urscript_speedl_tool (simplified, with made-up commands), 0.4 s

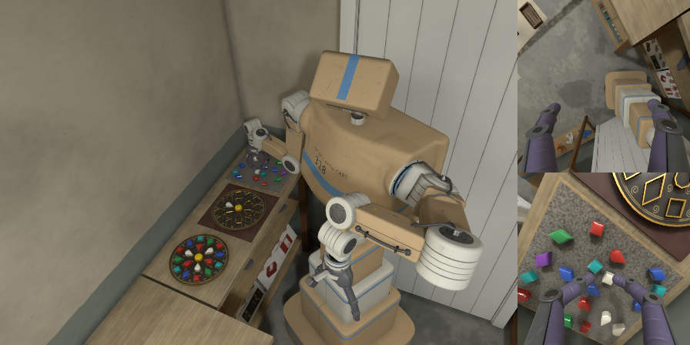R -139 1176 1372, 0 100 0, -100 0 -10, 26, tips 0 -22 146, 0 21 146. L 95 891 509, 0 100 0, -53 0 85, 126, tips 0 75 146, 0 -74 147. Base. Camera 2001, -8 66 75, 99 12 0

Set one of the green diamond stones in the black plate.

right: speedl(in_tool([-0.197, -0.116, 0.007, 0.00, 0.00, -0.10]), a=5)
right: rq_move(202)
right: set_thumb([0.000, 0.000, 0.000])
right: set_index([0.000, 0.000, 0.000])
left: speedl(in_tool([0.000, 0.001, 0.000, 0.00, 0.00, 0.00]), a=5)
left: rq_move(0)
left: set_thumb([0.000, 0.000, 0.000])
left: set_index([0.000, 0.000, 0.000])
set_base([0.000, 0.000, 0.000])
